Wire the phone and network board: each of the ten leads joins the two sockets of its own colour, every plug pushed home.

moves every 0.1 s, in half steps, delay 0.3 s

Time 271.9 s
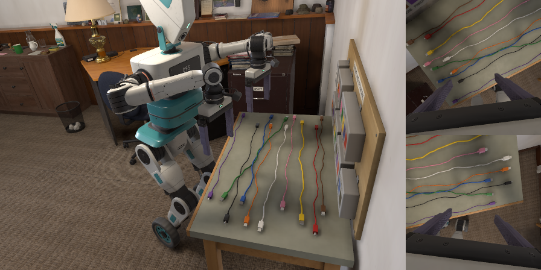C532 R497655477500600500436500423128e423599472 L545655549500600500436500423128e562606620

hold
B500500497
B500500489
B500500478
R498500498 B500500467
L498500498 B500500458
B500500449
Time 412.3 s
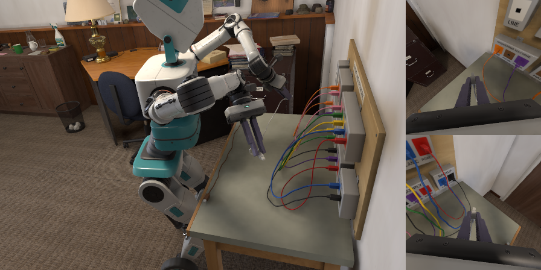C532 R531649453523574437406500465014e486581428 L582655564557574536553500415014e528580609

R566476582502466500500 L540462493500534500500
R570486584500464498500 L538462491498534500500
R572490583500464498500 L534462492498534500500
R570490586502466498500 L532462494500534500500
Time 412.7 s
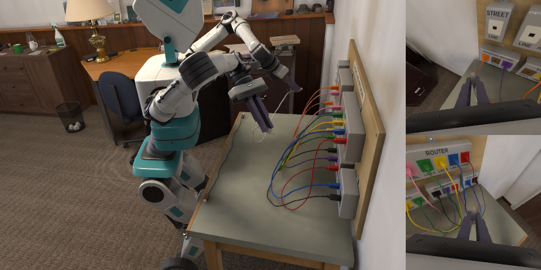C532 R542638471537574445417499444014e490570440 L591647564564574519528500404014e525579620

R562482586502466498500e525496540 L530462492500534500500
R554472589500466500500e519492541 L528464492500534500500
R548464591500466500500e519496539 L530462492500534498500
R544462589502468498500e522506533 L535464490500534498500
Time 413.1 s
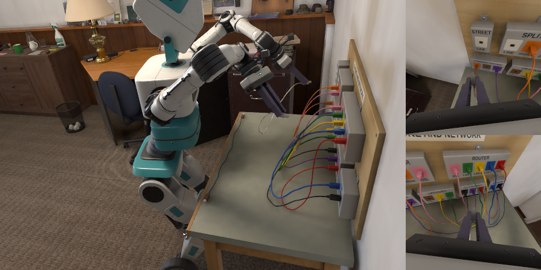C532 R559635492552574458438500422014e499569452 L600637562567575499499500400014e523580631

R535468574502472498500 L547476485500526500500
R526476558500478500500 L557488482500516500500
R519482543500484500500 L555498480
R512488529500490498500 L547502485
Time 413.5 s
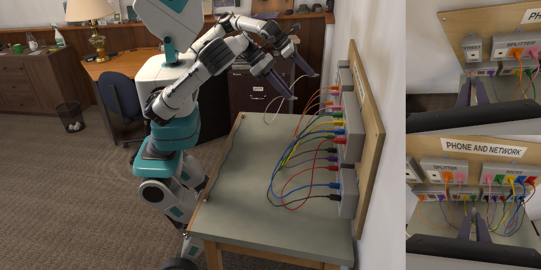C532 R570627512561575472459500409014e504569461 L607629560564574482474499403014e523583633

R507494516502494498500 L527502490
hold
hold
hold
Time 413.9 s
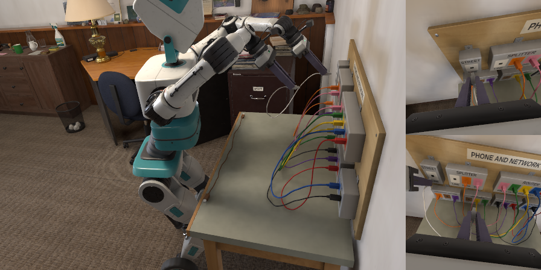C532 R573624520564574479469500405014e505569464 L618629556563575479469499405014e527586626

hold
hold
hold
hold
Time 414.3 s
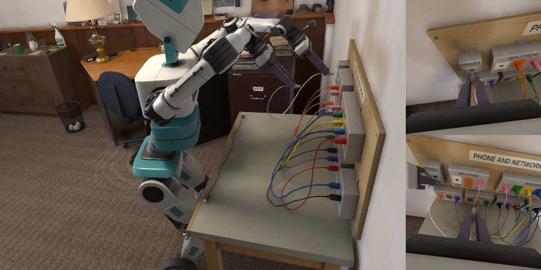C532 R574624521564574480469500405014e505570463 L619629556564574479469500405014e527586627

hold
hold
hold
L502500500
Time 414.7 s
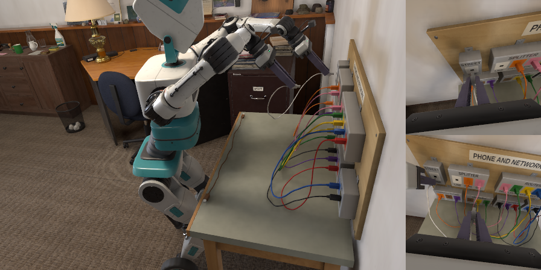C532 R574624520564574480469500405014e505570463 L619629556564574479469500405014e527586627

L506500498
L510500495
L510500495
L510500497
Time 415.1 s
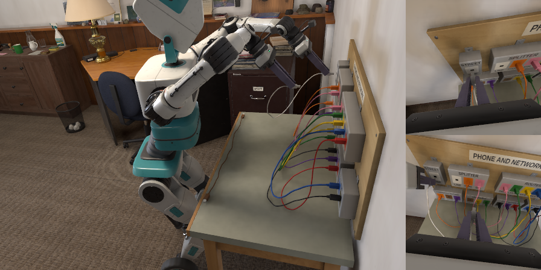C532 R574624520564574480469500405014e505570463 L619629556564574479469500405014e527586627

L510500497
L510500497
L510500497
L510500497
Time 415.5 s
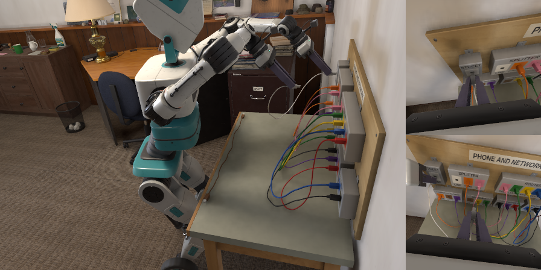C532 R574624520564574480469500405014e505570463 L621629555563574479469500405014e528587625

L512500495
L514500495
L516500495
L520500495
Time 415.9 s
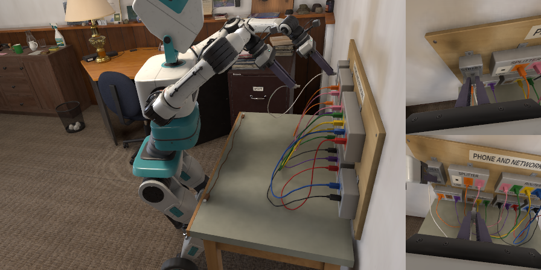C532 R573624520564574480469500405014e505570463 L622629555563575479469500405014e529587623

L522500495
L524500492
L524500492
L526500492
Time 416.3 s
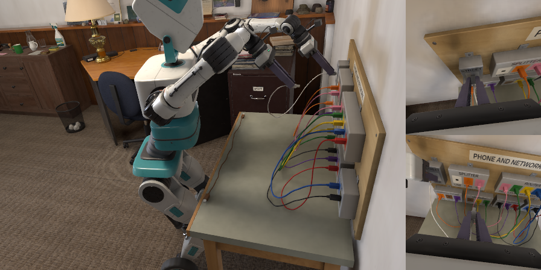C532 R573624521564574480469500405014e505570464 L623629554562576480469500405014e530588621

hold
hold
L514502497
L504502500498500494511
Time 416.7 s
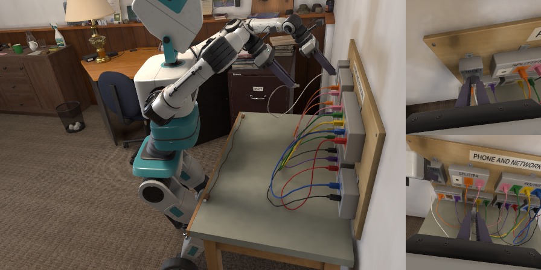C532 R573623521564574480469500405014e505570464 L624629554561576480469500405014e530588619

Le495492510
L504500498
hold
L496498500
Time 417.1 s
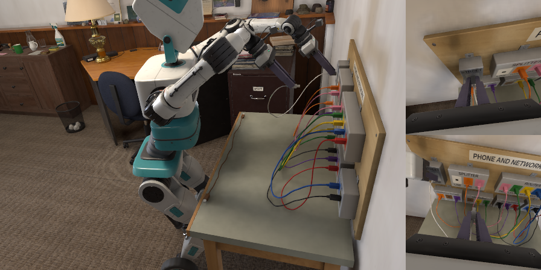C532 R574624520564574480469500405014e505570463 L624629554562575480469500405014e530588621

L471476510
R500498506 L445454522
R508498532 L430448537500496500500
R522500561 L425456553500490500500
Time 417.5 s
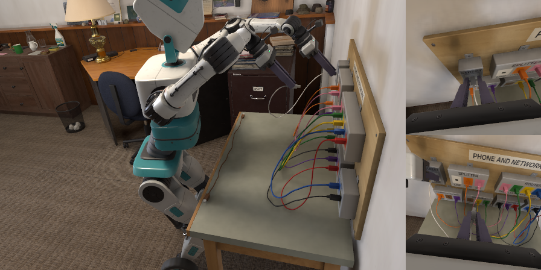C532 R574624520564574480469500405014e505569463 L624629554563575479469500405025e529587621

R549502567498500500500 L435480574500482500500
R572502557 L446504594500474502500
R590502534 L452516599500470502500
R601502511 L453520601500468502500e454498559
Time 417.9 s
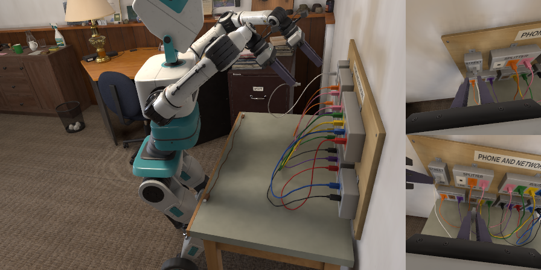C532 R576624527563575479469500405014e508570471 L610618561565574481472500404025e521580633

R596508496 L451520602500470502500
R585514488 L452518595502472502500
R569520485 L461516577502476502500
R553520484 L472512554500482502500
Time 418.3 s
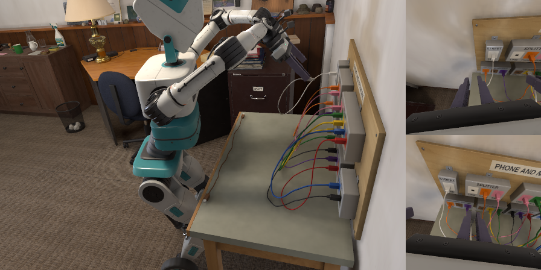C532 R597625535563575479469499405014e515578487 L597621586568574497496499400025e509580651

R531512488 L486506529
R510504495
L498500500
hold
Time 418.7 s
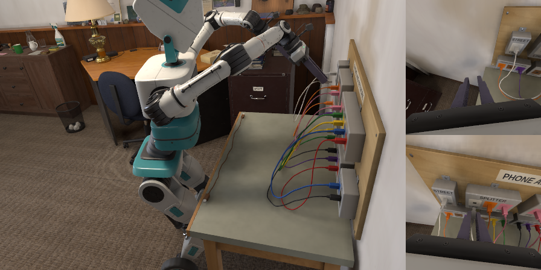C532 R611629532563575479469500405014e519584490 L590624600567574507512499401025e504582658

hold
hold
hold
hold
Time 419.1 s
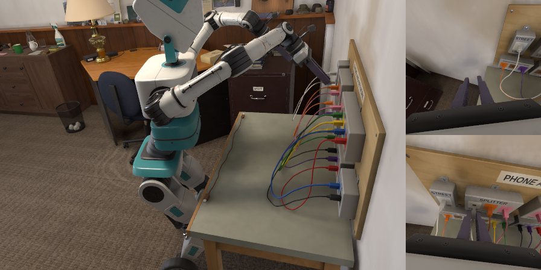C532 R611629532564574479469500405014e519584490 L589624601567574508512500401025e504582658

hold
hold
R502500500
R506500500
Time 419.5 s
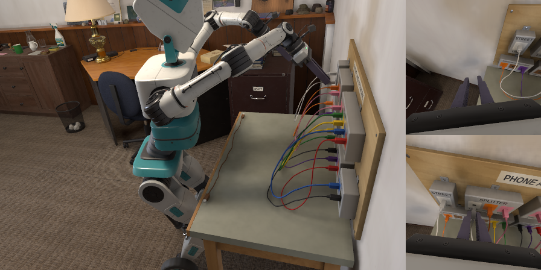C532 R611629532564574479469500405014e519584490 L589624601567574508512500401025e504582658

R508500499
R510500497
R510500497
R510500497
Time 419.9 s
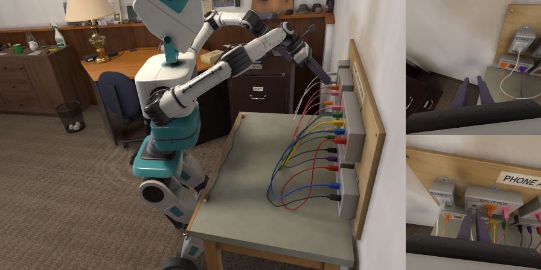C532 R612629532564574479469500405014e519585491 L589624601567574508512500401025e504582658

R510500497
R510500495
R512500495
R514500495
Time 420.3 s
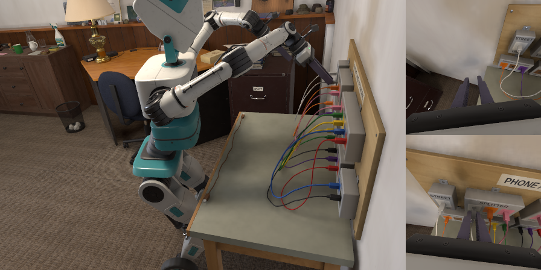C532 R614629532564574479469500405014e519585492 L589624601567574508512500401025e504582658

R514500495
R518500495
R520500493
R522500493
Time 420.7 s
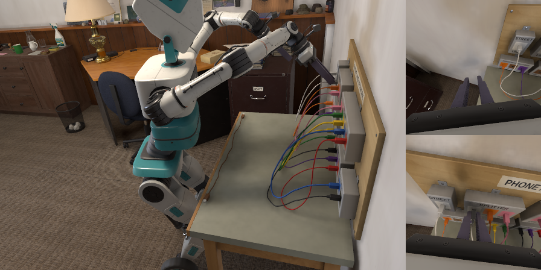C532 R615629531563575479469500405014e519586493 L589624601567574508512500401025e504582658

R522500493
R525500490
R527500490
L506504500
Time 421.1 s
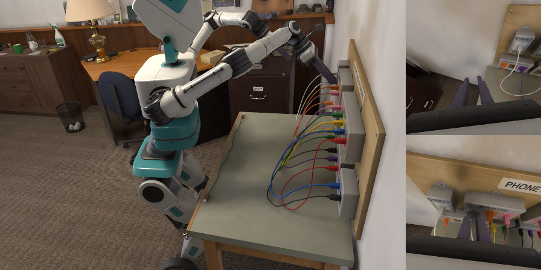C532 R617629531562575479469499405014e520587495 L589623601567574508512500401025e504582658

hold
R529500490
hold
hold
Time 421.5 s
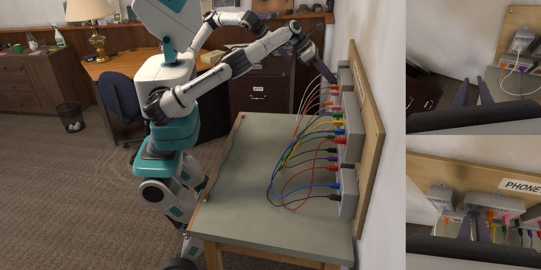C532 R617629531561576479469499405014e520588496 L589623601567574508512500401025e504582658

R516500495
R504500498501500492511
R502500498
hold
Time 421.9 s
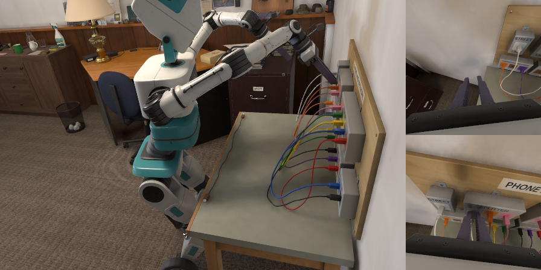C532 R617629531561576479469499405014e520588496 L589623601567574508512500401025e504582658

hold
hold
hold
hold
hold
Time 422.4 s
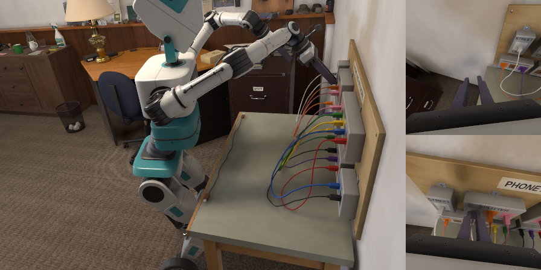C532 R617629531563575480469500405014e520587493 L589624601567574508512500401025e504582658

R496496502 L498502500500498500497
R473478510 L492508505500492500500
R447458516 L483514511500488500500
R426452509500504500500 L471522516500482500500
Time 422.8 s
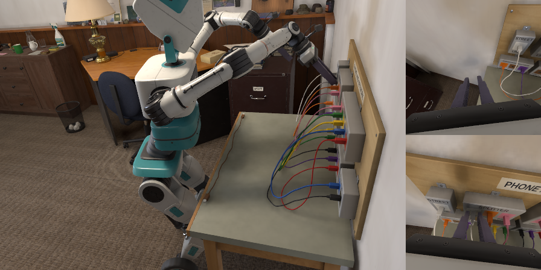C532 R617629530564574480469500405025e520587493 L589624601567574508512500401025e504582658

R416462496498512502497 L463528518500474500500
R416490470500520502500 L459532519500472500500e499488492
R418516445500528502500 L457534521500472502500
R419530433500532502500e481476457 L455534521500470502500
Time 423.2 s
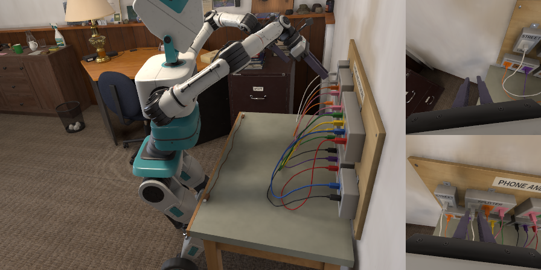C532 R606621533564574479468501405025e516580489 L586627603566574514521500402022e503582658

R421534431500534502500 L453536519500470502500
R425542431500534502500 L451534519502472500500
R429550433500532502500 L449534517502472500500
R431554432500532502500 L449534517500470502500
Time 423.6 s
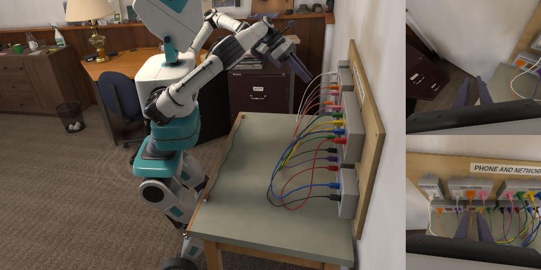C532 R588622523559574468451501413022e511572479 L576634607561574528542500409022e504580657

R430554435500532502500 L449534517498470502500
R426550437498532504500 L447534516500472500500
R422546439498532504500e490498477 L445534514500472500500e513492481
R420544441500532502500e479480485 L445534512500470502500
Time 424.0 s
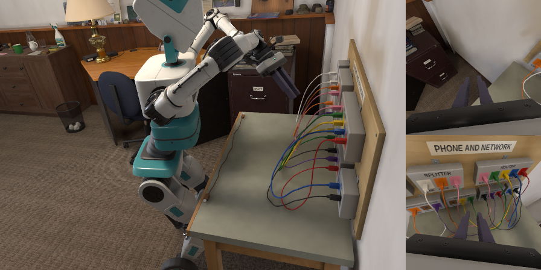C532 R572632508550574455432501427022e509571470 L565642612553574541561500421022e506580654

R418542441500532500500e479482485 L443532512500470502500
R418542443500532502500e487496479 L441534510500472500500
R418544445500532502500 L443534510500470500500
R416542447500532502500 L442534508500470502500
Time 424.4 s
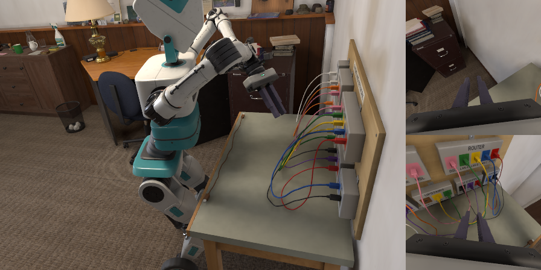C532 R555643494537574444416500445022e506570465 L553649615543574552577500436022e509579651

R414542450500532502500 L440534508500470502500
R415542452500534500500 L438534506498472500500
R415544452500534500500e496508476 L438534504498472500500
R413544454500532502500e494510474 L440534502500472500500
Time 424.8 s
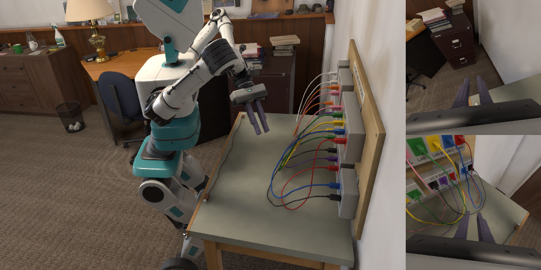C532 R534654481521574436405500470022e504571458 L538658617528574561591500458022e514580645

R415542458500530502500e496514474 L446532500500474502500e518506477
R430534467500526502500 L458524499500480502500
R444526474500522500500e502522472 L470516500500484500500
R461520481500516500500e502522476 L478512499498488500500
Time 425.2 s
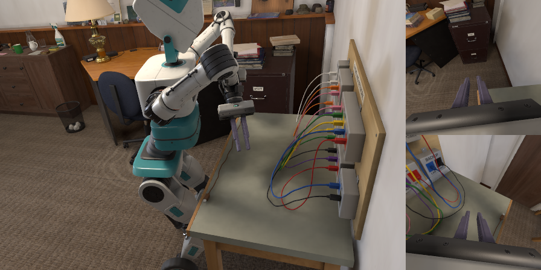C532 R517662471506574433400501491022e503572453 L526665618517574565597500476022e518582642

R473514488500510502500 L482510499498492500500
R486506495 L488506501500496500500
R496502498500502500500
R500500500
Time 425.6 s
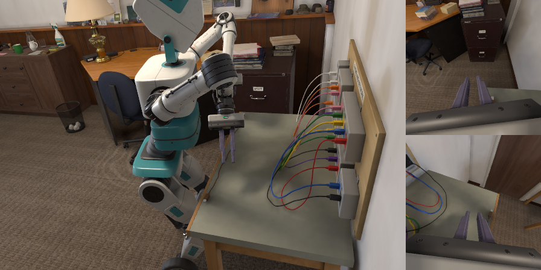C532 R503669465495574433400500508022e503577448 L518669618507574567599500489022e520583639

hold
B500500499
B500500489
B500500472
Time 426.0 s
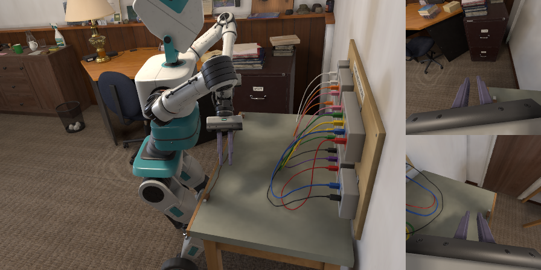C532 R502670464493574433401500510022e503577447 L517669618507574567599500490022e521583638

R500500498 L502498498 B500500455
L502498496 B500500446
R498500498 B500500446
B500500454
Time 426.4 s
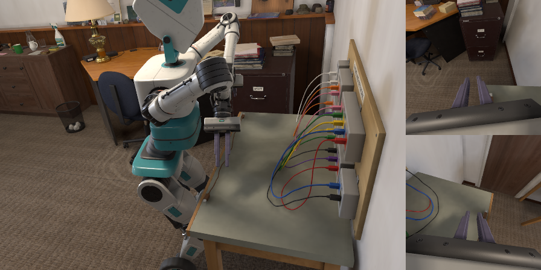C532 R497669461489574434401500516022e499577445 L521669614511574566599500484022e524583635

B500500470
R502500502 L500502502 B500500488
L500502504
R502500502
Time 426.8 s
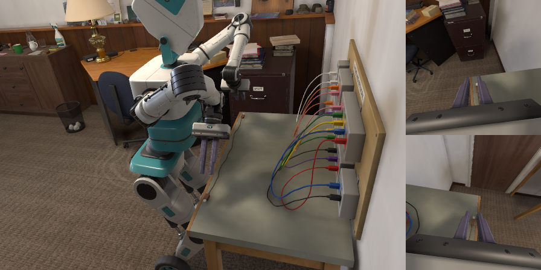C532 R483669453480574436405500531022e482577437 L531669600521574564595500469022e537583621

hold
hold
R500506500 L500506500
R500532500 L500532500
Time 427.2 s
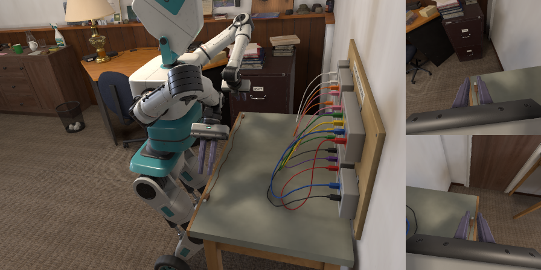C532 R483669453479574436405500531022e480577436 L531669600521574564595500468022e539583619

R500558498 L500558498
R500566498 L500568498
R498560500 L498560500
R498536500 L498534500
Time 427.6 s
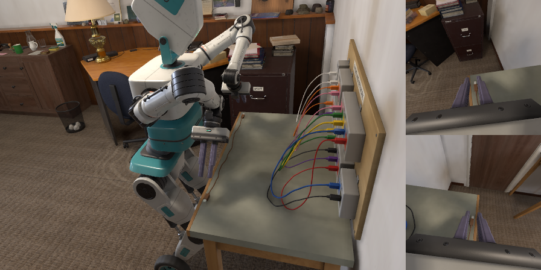C532 R483674453479574436405500532022e482579437 L531674600521574564595500468022e540585618

L500510498
hold
L500500500
R500502500 L500502500
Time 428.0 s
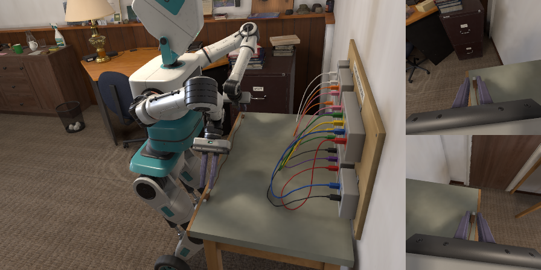C532 R482685453479574436405500531022e489587438 L531684600521574564595500468022e545593613

R498516502 L500514500
R496530502500498500500 L500526500
R498534500 L502532500
R498530500e514530499 L502532500
